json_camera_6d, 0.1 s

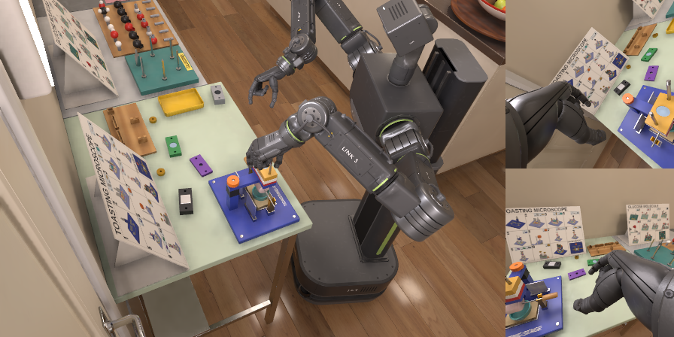R 26 -201 1265, -16 97 18, -98 -17 6, 34, tips 12 7 105, 12 72 106, 5 36 63, -8 34 56, -18 33 50. L 26 -10 999, -6 64 76, 100 0 8, 33, tips 13 -8 105, 12 -70 105, 5 -37 62, -9 -34 56, -18 -32 50. Base. Camera 1046, 6 -64 -76
{"right": {"position": [0.026, -0.201, 1.265], "rotation": [-0.091, 0.171, -0.981, -0.983, -0.174, 0.060], "gripper": 0.034, "thumb": [0.012, 0.007, 0.105], "index": [0.012, 0.072, 0.106], "middle": [0.005, 0.036, 0.063], "ring": [-0.008, 0.034, 0.056], "little": [-0.018, 0.033, 0.050]}, "left": {"position": [0.026, -0.010, 0.999], "rotation": [-0.047, -0.767, 0.639, 0.997, 0.004, 0.079], "gripper": 0.033, "thumb": [0.013, -0.008, 0.105], "index": [0.012, -0.070, 0.105], "middle": [0.005, -0.037, 0.062], "ring": [-0.009, -0.034, 0.056], "little": [-0.018, -0.032, 0.050]}, "base": [0.000, 0.000, 0.000]}

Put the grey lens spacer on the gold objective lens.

{"right": {"position": [-0.006, -0.227, 1.324], "rotation": [-0.025, 0.206, -0.978, -0.994, -0.111, 0.002], "gripper": 0.034, "thumb": [0.012, 0.007, 0.105], "index": [0.012, 0.071, 0.106], "middle": [0.005, 0.036, 0.062], "ring": [-0.008, 0.033, 0.056], "little": [-0.018, 0.033, 0.050]}, "left": {"position": [0.026, -0.010, 0.999], "rotation": [-0.048, -0.766, 0.641, 0.997, 0.003, 0.079], "gripper": 0.033, "thumb": [0.013, -0.008, 0.104], "index": [0.012, -0.070, 0.105], "middle": [0.005, -0.037, 0.062], "ring": [-0.009, -0.034, 0.056], "little": [-0.017, -0.032, 0.049]}, "base": [0.000, 0.000, 0.000]}
